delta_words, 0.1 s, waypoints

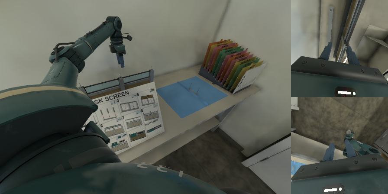R 442 280 -140, 0 100 0, -42 0 -91, 34. L -155 288 633, 1 100 1, 48 0 -88, 46. Base. Head 41 42. Camera 570, 0 67 74, 100 0 0

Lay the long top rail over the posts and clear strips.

R right 0 tipaway 0 L left 50 down 30 cw 2 B500500500
